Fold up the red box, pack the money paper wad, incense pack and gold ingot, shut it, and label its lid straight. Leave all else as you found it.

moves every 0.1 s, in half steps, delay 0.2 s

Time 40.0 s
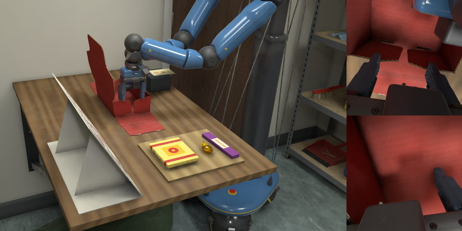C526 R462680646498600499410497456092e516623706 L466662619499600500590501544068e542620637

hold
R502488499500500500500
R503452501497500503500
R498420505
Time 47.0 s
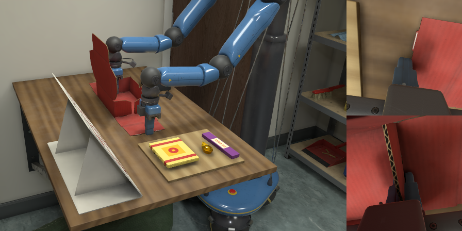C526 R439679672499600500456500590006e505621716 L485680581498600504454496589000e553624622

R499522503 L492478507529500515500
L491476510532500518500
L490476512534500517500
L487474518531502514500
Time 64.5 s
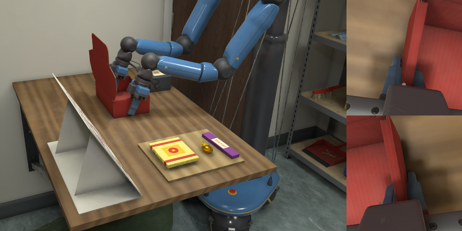C526 R435677671466593484456499590012e520633725 L462678617466593483455500589013e559633643

R496502500497500499507
R496506500
R496508500
R497512499
R498516501
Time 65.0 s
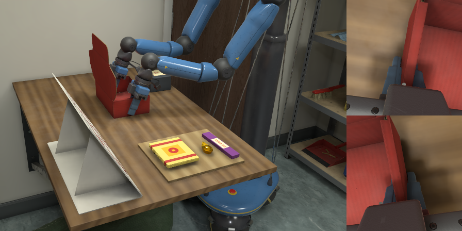C526 R435677671466593483455500590012e520633725 L462678617466593483455500589013e559633643

R498522501
R501528502
R501532502
R501538502
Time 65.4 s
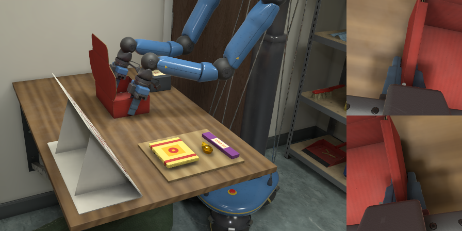C526 R435677671466593483455500590013e519633725 L462678617466593483455500589013e559633643

hold
hold
hold
hold
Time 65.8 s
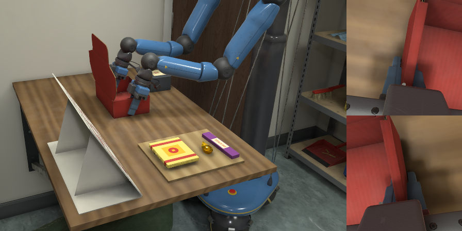C526 R435677671466593483456500590013e519633725 L462678617466593483455500589013e559633643

hold
hold
hold
R503538501500500500510
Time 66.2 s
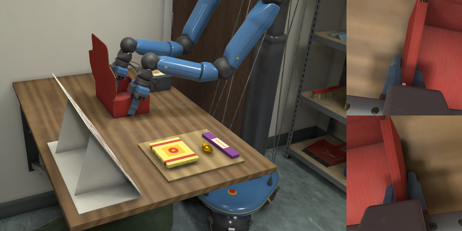C526 R435678671466593483456500590013e519633725 L462678617466593483455500589013e559633643

hold
hold
R503538501
R503538501
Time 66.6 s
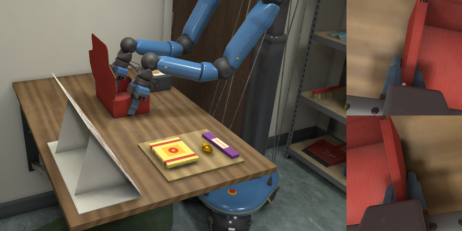C526 R435678671467593483456500590023e519633725 L462678617466593483455500589013e559633643

R503538501499500503491
R501540504
hold
R501540502
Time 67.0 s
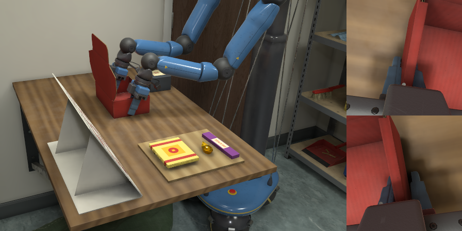C526 R435678671468593483456501590022e519633725 L462678617466593483455500589013e559633643

R501540502500500504497
hold
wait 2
R499522503500502504492
R496508501500502504492
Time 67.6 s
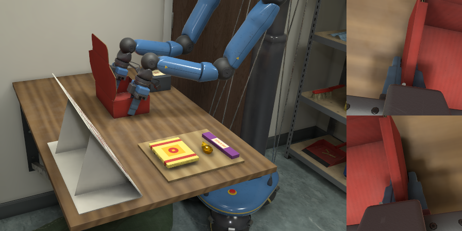C526 R435678671468593483455501590014e519633725 L462678617466593483455500589013e559633643

R495504498500500504493
R495504498500500504497
R495506498
R497510497
R497518499
